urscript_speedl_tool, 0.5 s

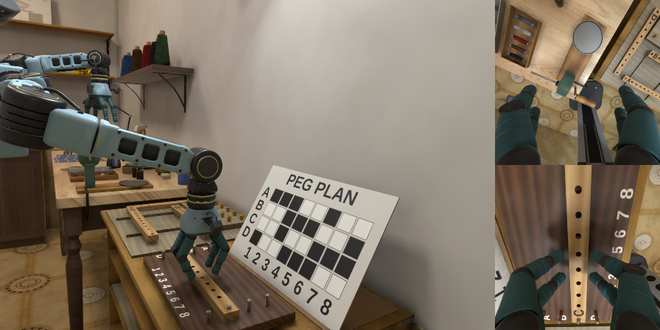R -88 328 681, 0 100 0, -87 0 -49, 36, tips 19 -26 131, 19 26 131, -19 26 131, -19 -26 131. L -572 43 1338, 0 100 0, 84 0 -55, 112, tips 19 66 131, 19 -66 131, -19 -66 131, -19 66 131. Base. Camera 383, 1 15 99, 100 -4 0

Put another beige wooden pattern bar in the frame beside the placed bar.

speedl(in_tool([-0.214, 0.015, -0.049, 0.00, 0.00, -0.01]), a=5) # right
rq_move(171) # right
set_thumb([0.000, 0.000, 0.000]) # right
set_index([0.000, 0.000, 0.000]) # right
set_middle([0.000, 0.000, 0.000]) # right
set_ring([0.000, 0.000, 0.000]) # right
speedl(in_tool([0.000, -0.001, 0.000, 0.00, 0.00, 0.00]), a=5) # left
rq_move(0) # left
set_thumb([0.000, 0.000, 0.000]) # left
set_index([0.000, 0.000, 0.000]) # left
set_middle([0.000, 0.000, 0.000]) # left
set_ring([0.000, 0.000, 0.000]) # left
set_base([0.000, 0.000, 0.000])
